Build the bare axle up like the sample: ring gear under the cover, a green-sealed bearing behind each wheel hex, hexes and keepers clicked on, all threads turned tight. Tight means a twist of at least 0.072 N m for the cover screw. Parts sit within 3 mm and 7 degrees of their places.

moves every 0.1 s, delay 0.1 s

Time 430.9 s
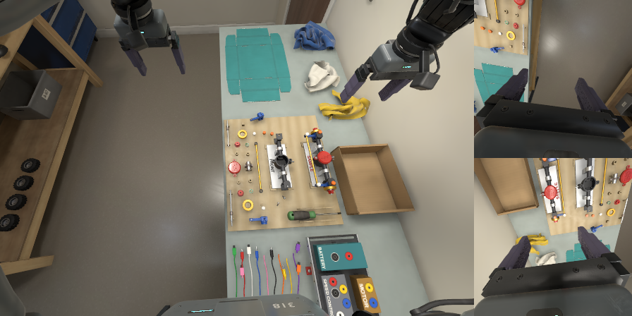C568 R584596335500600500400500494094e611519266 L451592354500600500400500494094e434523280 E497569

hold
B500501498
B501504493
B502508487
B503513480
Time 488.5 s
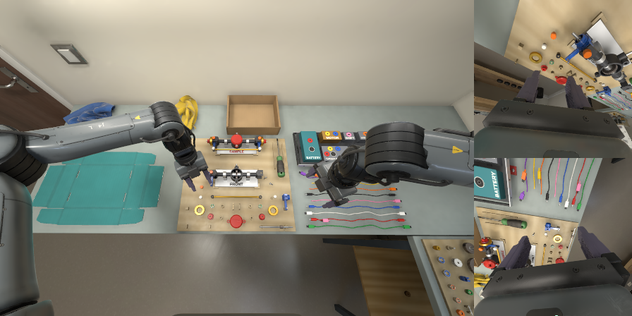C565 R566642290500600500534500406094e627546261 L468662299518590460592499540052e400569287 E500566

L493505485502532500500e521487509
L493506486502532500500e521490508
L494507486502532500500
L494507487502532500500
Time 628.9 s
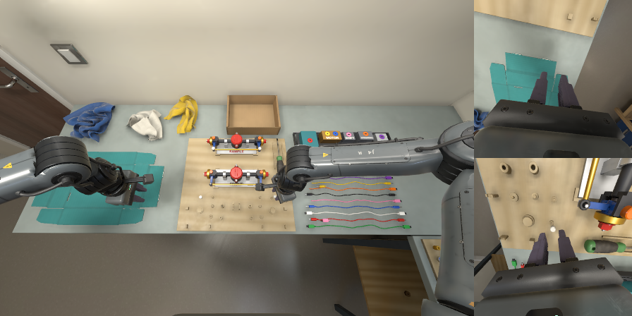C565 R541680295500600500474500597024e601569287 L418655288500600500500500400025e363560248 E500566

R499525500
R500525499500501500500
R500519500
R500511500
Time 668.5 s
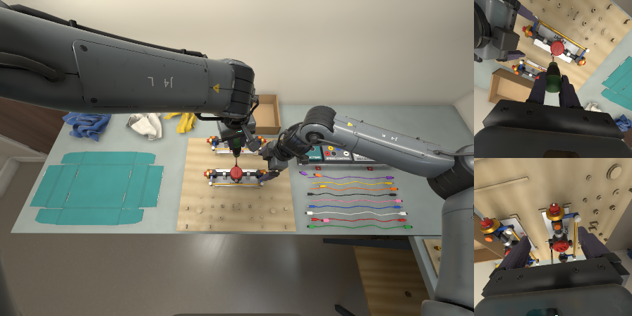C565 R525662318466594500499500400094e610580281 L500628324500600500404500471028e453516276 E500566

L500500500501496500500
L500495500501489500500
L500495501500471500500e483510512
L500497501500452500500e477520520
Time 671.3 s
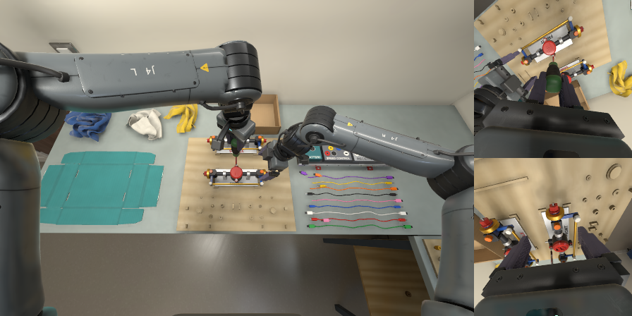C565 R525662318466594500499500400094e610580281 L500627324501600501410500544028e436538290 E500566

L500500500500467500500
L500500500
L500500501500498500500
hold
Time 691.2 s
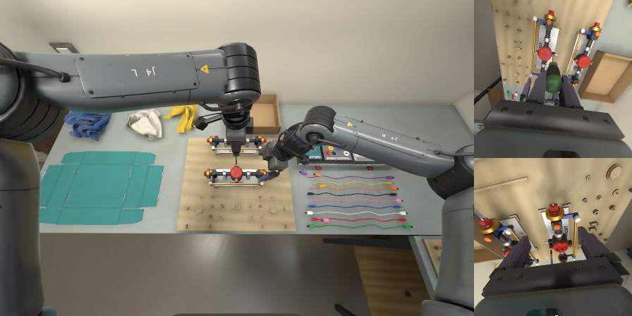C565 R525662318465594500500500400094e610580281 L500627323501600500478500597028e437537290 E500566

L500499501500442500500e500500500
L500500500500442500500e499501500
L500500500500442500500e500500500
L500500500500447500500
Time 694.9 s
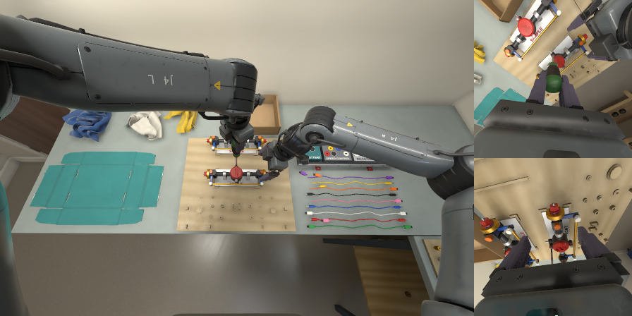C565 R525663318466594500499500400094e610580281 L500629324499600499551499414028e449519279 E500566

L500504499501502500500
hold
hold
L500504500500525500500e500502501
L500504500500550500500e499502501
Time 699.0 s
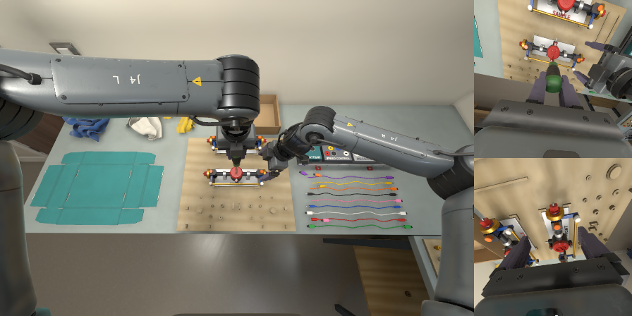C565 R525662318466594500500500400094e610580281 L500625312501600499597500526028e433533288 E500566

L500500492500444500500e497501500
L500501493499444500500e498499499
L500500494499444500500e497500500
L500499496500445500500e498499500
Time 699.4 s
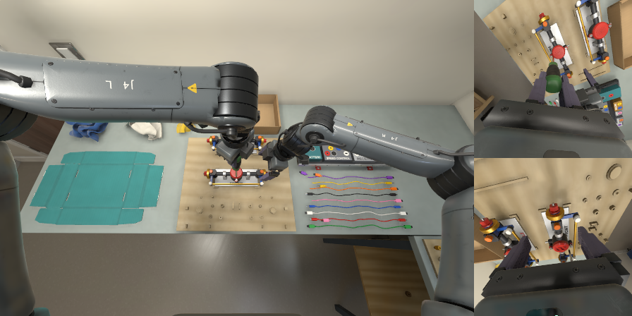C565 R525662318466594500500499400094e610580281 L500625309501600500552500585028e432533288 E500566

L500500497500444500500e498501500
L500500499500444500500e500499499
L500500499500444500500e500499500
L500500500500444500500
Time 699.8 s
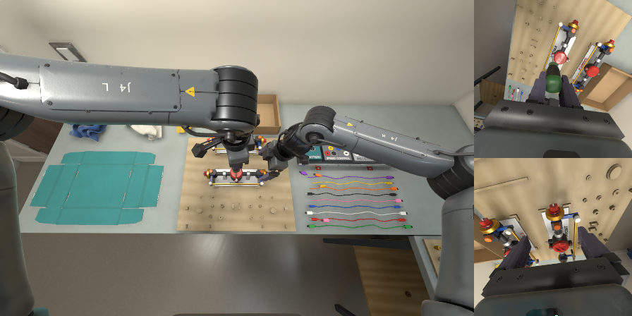C565 R525662318466594500500500400094e610580281 L500625308501600501460500592028e431533288 E500566

L500500500500445500500e499504502
L500500500500448500500e501497498
L500500500500468500500
L500500500500489500500
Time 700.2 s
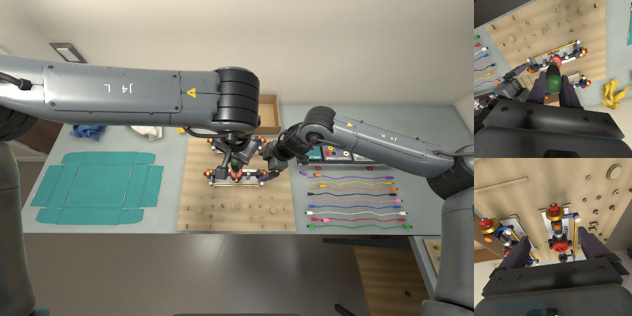C565 R525662318466594500500500400094e610580281 L500625308500600501407500537028e432534288 E500566

hold
hold
L499502500
L499505499
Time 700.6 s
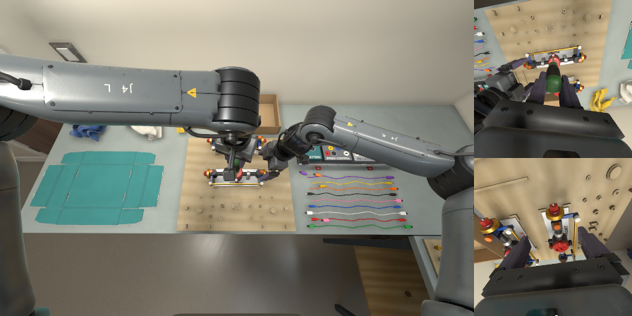C565 R525662318466594500500500400094e610580281 L500625308500600501406500533028e432534288 E500566

L500507499
L500507500500504500500
L500505500500525500500e501496499
L500504500500547500500e503490496
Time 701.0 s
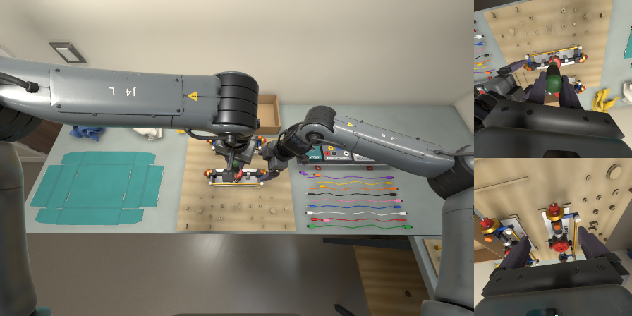C565 R525662318465594500499500400094e610580281 L500628308501600501412500548028e432534288 E500566

L500504500500557500500e505488495
L500503499501559500500e505488494
L500503499501559500500
L500503499501559500500e507487493
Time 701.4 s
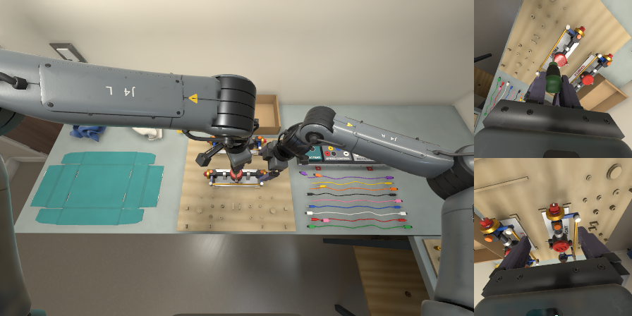C565 R525663318466594500500500400094e610580281 L500628308502600500470501595028e433530286 E500566

L500503500501559500500
L500503500501559500500
L500503500501559500500e511487492
L500503500501559500500
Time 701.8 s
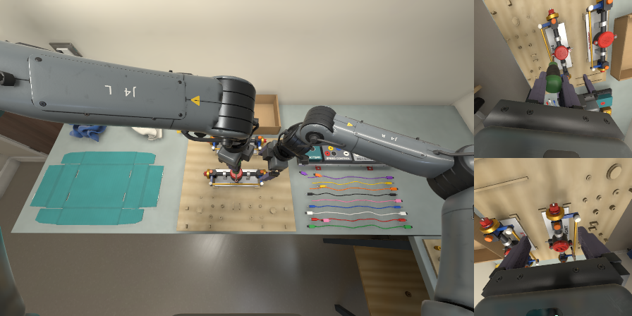C565 R525662318465594500500500400094e610580281 L500628308501600498565500576028e437523282 E500566

L500503500501558500500
L500503500501559500500e513486490
L500503500501559500500
L500503499502559500500
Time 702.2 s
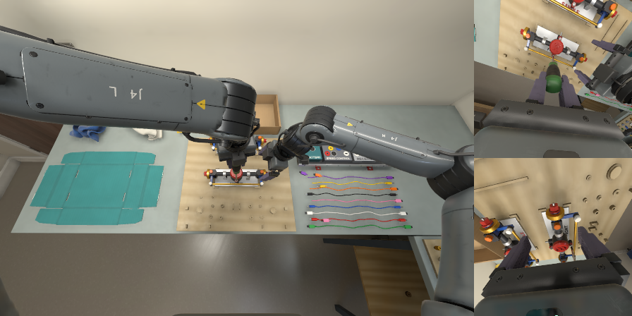C565 R525662318465594500499500400094e610580281 L500628308500600498600500508028e441519279 E500566

L500503499502559500500e514487489
L500503500501559500500
L500503500500559500500
L500503500501559500500e507496495
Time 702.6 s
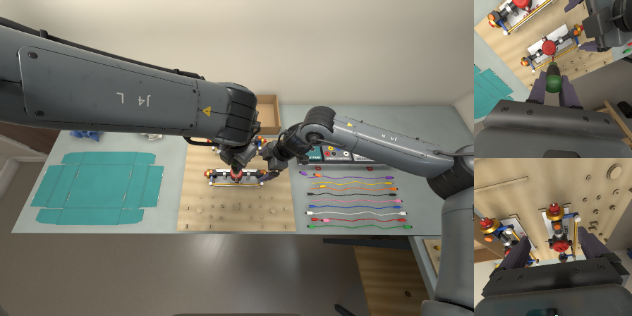C565 R525663318465594500499500400094e610580281 L500628308499600499569500427028e446513275 E500566

L500503500501559500500e501500500
L500503500501559500500e501500500
L500503500500559500500e502499499
L500503500500559500500e501500499
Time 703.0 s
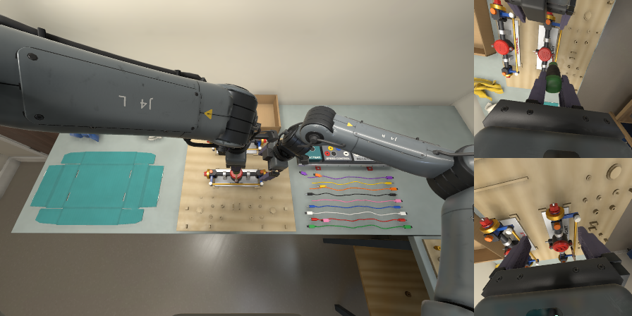C565 R525663318466594500500500400094e610580281 L500628308499600500475500403028e448512273 E500566

L500503500501559500500
L500503500501559500500e500500500
L500503500501559500500
L500503501500554500500
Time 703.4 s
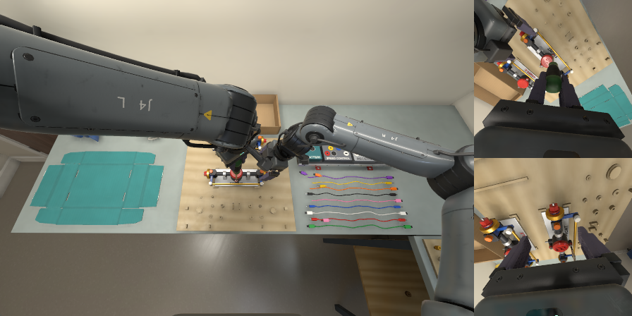C565 R525662318466594500500500400094e610580281 L500628308499600501414500449028e449511272 E500566

L500503500500534500500
L500503499501512500500
hold
L500503500
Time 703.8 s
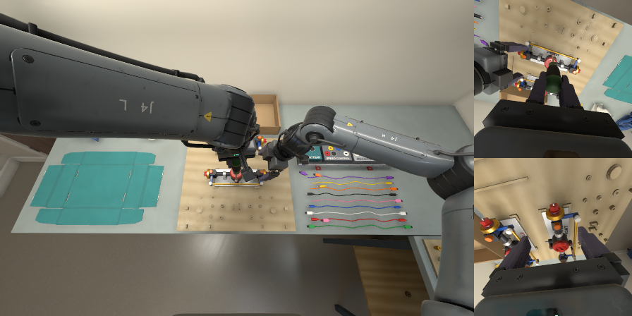C565 R525662318466594500499500400094e610580281 L500628308500600501401500488028e451509270 E500566

L500502500
L500498500500496500500
L500493500500489500500
L500493501500471500500e488504506
L500497501500452500500e481513515
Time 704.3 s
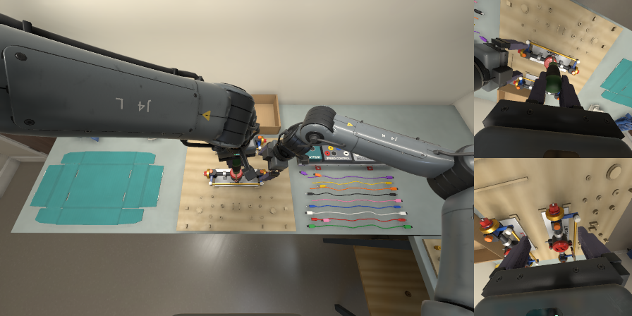C565 R525662318466594500500500400094e610580281 L500626308500600501403500474028e448510271 E500566

L500500500500444500500
L500500500500443500500
L500500500500443500500
L500500500500442500500
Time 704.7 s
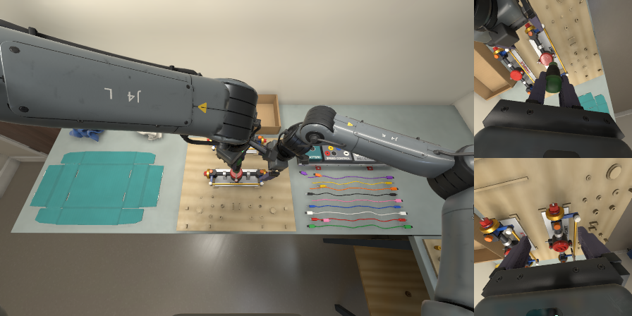C565 R525662318466594500499500400094e610580281 L500626308500600501446500416028e443515276 E500566

L500500499500442500500
L501500499500443500500e492511509
L501500500500443500500
L500500500500443500500
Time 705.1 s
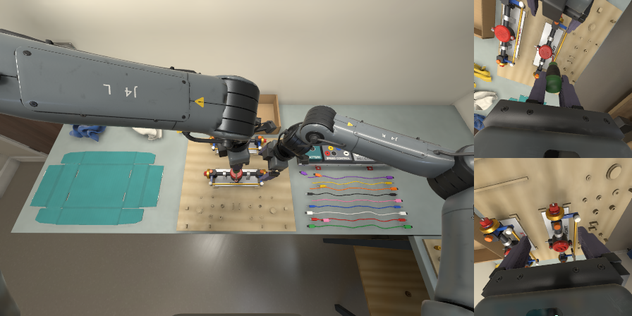C565 R525662318466594500499500400094e610580281 L500626308499600500531500405028e438521281 E500566

L500501500500443500500
L500501500500443500500e494512507
L500500500500442500500
L500500500500442500500e495510505
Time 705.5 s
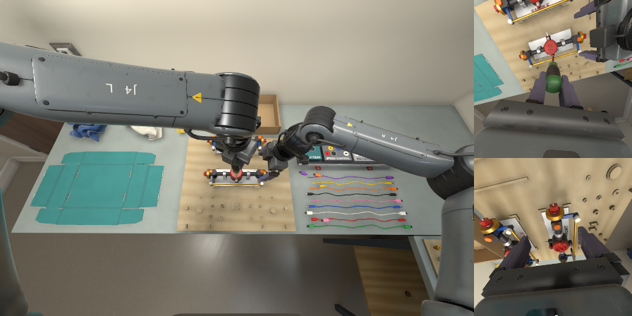C565 R525663318466594500499500400094e610580281 L500626308500600499597500474028e434528286 E500566

L500500500500443500500e496508504
L500500500500443500500
L500500500500442500500e495512505
L500501500500442500500
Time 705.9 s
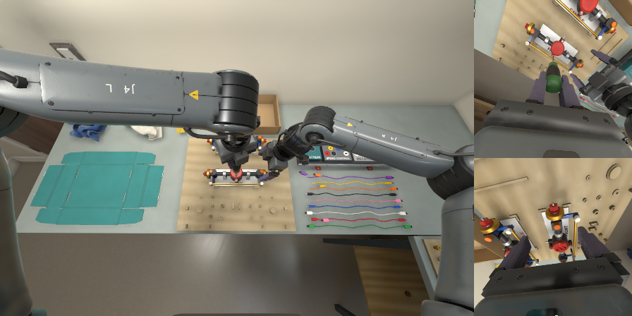C565 R525663318466594500500500400094e610580281 L500627308501600500581500559028e432533288 E500566

L500500500500443500500e497507503
L500500500500443500500e500499500
L500500500500442500500e500497499
L500500500500442499500e499500500
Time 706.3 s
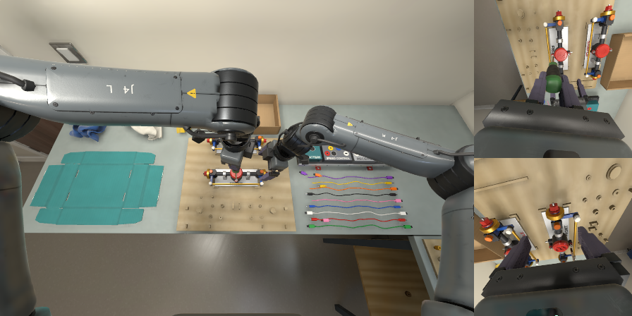C565 R525662318466594500499500400094e610580281 L500627308501600500506500600028e432534288 E500566

L500500500500443499500e500498499
L500500500499443500500
L500499500499442500500e499507503
L500500500500446500500e501498499
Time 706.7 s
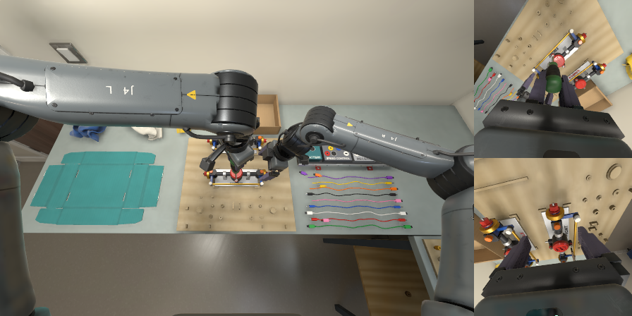C565 R525663318466594500499500400094e610580281 L500627308501600500426500568028e431536289 E500566

L500500500500467500500
L500500500500489500500
hold
hold
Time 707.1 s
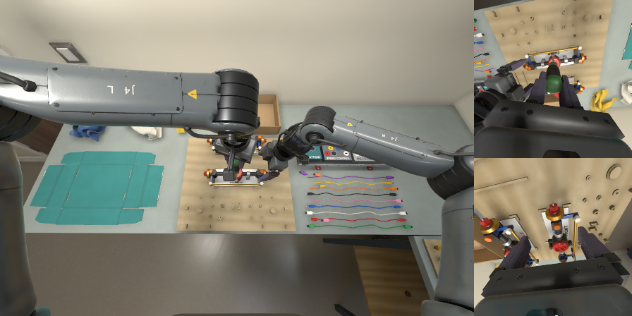C565 R525662318466594500500500400094e610580281 L500627308500600501406500533028e432535289 E500566

L500504500
L500508500500504500500
L500506500500525500500e502496499
L500505500500547500500e504490496
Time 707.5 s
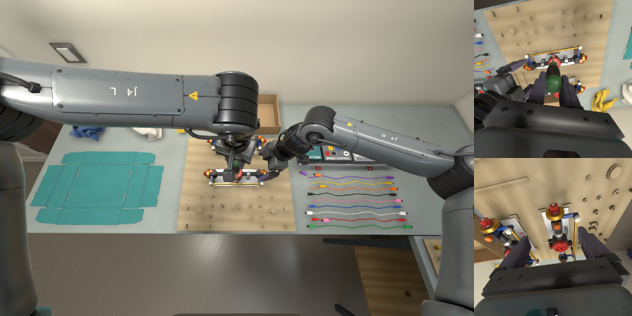C565 R525662318465594500499500400094e610580281 L500628308501600500408500540028e432535289 E500566

L500505499501557500500e505489495
L500505499501559500500e505488494
L500505499501559500500e506488494
L500505499501559500500e507489494
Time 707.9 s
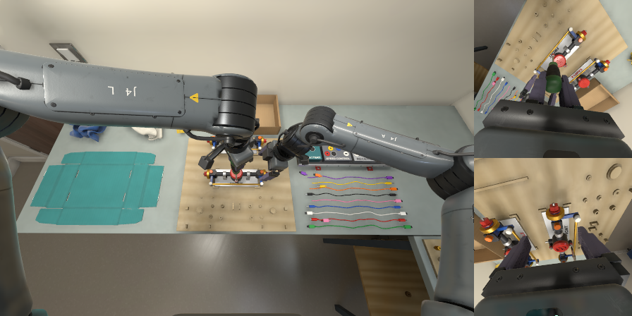C565 R525663318466594500499500400094e610580281 L500628308501600500459501591028e433530286 E500566

L500505499501559500500e508488494
L499505499501559500500e509488493
L499505499501559500500e509488493
L499505500502559500500e510488492
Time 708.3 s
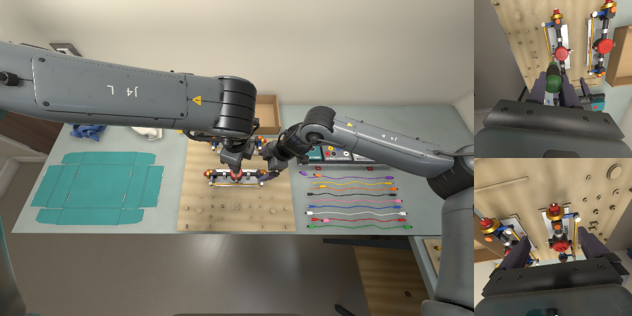C565 R525663318466594500499500400094e610580281 L500628308501600498556501583028e437523282 E500566

L500505500502559500500e512488492
L500505500501560500500e513488491
L500505500501559500500e512488491
L500505499501559500500e512489491
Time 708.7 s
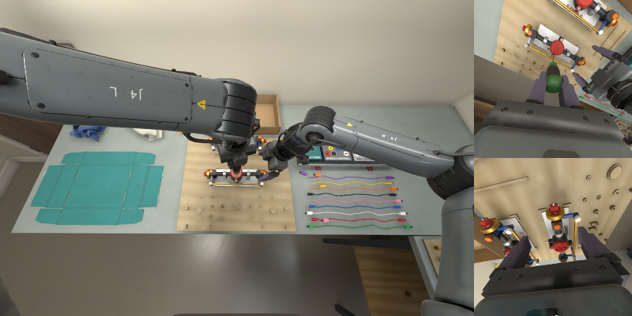C565 R525663318466594500499500400094e610580281 L500628308500600498600500508028e442517278 E500566

L499505499501559500500e513489490
L499505499501559500500e514489489
L499505499501559500500e512493492
L499505499501559500500e508496496
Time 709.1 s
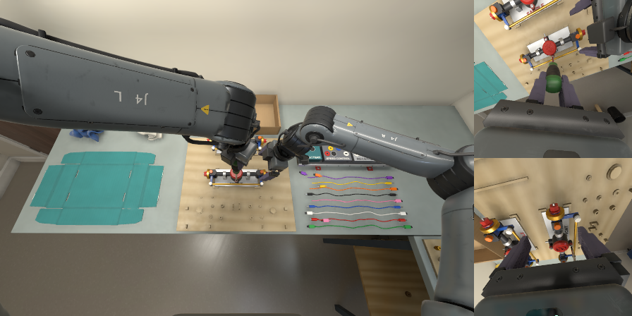C565 R525662318466594500500500400094e610580281 L500628308500600499569499427028e447512274 E500566

L499505499501559500500e504500499
L499505500501560501500e503501500
L500505500501559501500e503501501
L499505500501559500500e503501501
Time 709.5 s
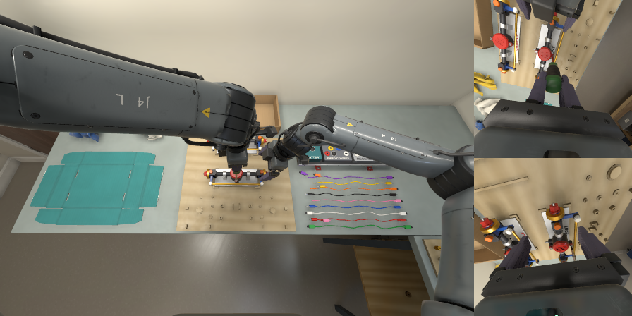C565 R525662318466594500500500400094e610580281 L500628308500600499486499401028e448512273 E500566

L499505500501559500500e504499498
L499505500502559500500e502500500
L500505500502559500500e505498498
L500505500501555500500
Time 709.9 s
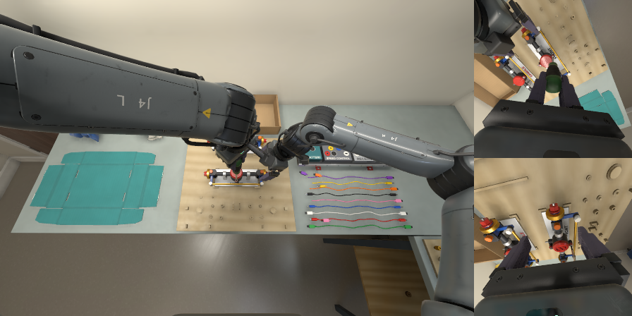C565 R525662318466594500499500400094e610580281 L500628308500600500420500440028e448511273 E500566

L500505500501535500500
hold
hold
hold
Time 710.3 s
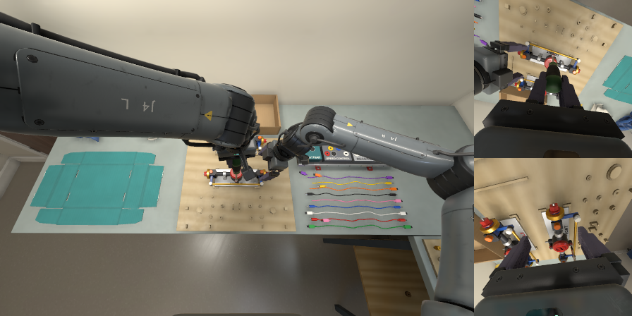C565 R525663318466594500499500400094e610580281 L500628308500600500401500488028e451510271 E500566

L500499499501497500500
L500495499501489500500
L500494500500471500500e487505507
L499497501500452500500e480514516
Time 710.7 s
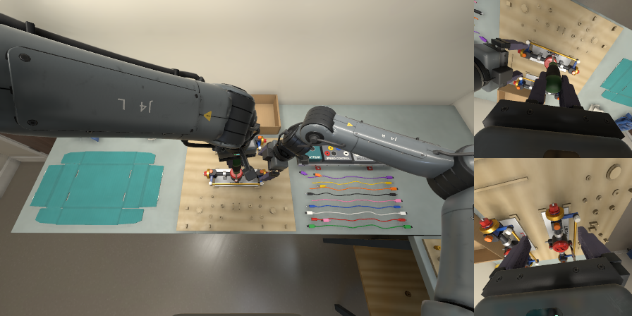C565 R525662318466594500500500400094e610580281 L500627308500600501403500474028e448510272 E500566

L500500500500444500500
L500500500500443500500
L500500500500443500500
L500500500500443500500
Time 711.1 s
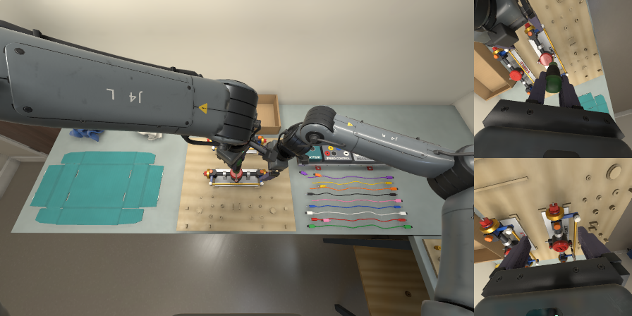C565 R525662318466594500499500400094e610580281 L500626308499600500456500410028e441517278 E500566

L500500500500443500500e491512509
L500500500500442500500
L500500500500442500500
L500500500500443500500e492512508
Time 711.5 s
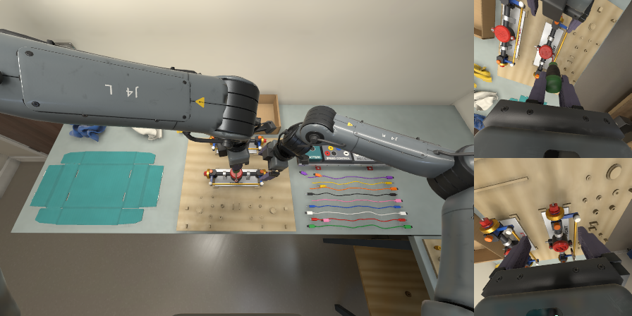C565 R525662318466594500499500400094e610580281 L500626308499600500542500409028e437523282 E500566

L501501500500443500500
L501501500500442500500
L500500499500442500500e493512507
L500500500500443500500
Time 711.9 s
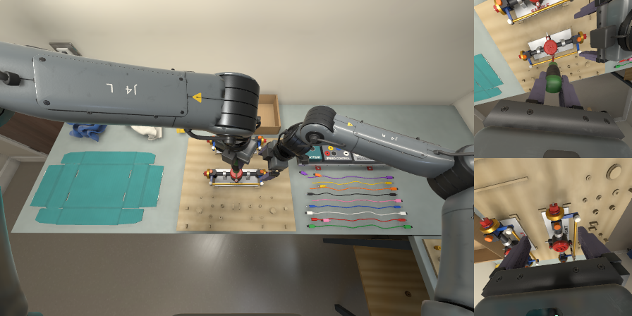C565 R525662318466594500499500400094e610580281 L500627308500600499597500475028e434529286 E500566

L500500500500443500500e497508504
L500500500500443500500
L500500500500443500500e496510504
L500501500500442500500
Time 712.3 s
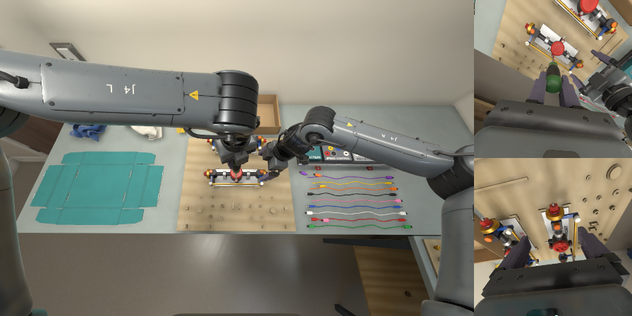C565 R525663318466594500499500400094e610580281 L500627308501600500581500559028e432533288 E500566

L500500500500443500500e498507503
L500500500500443500500e500499500
L500500500500442500500e501497499
L501500500500442500500e501497499
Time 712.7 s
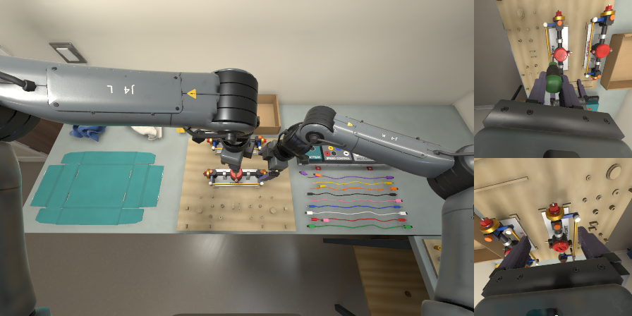C565 R525662318465594500499500400094e610580281 L500627308501600500506499600028e432534288 E500566

L500500500500443500500e500498499
L500499500500443499500
L500499500500442499500e498505502
L500500500499446500500e501497499
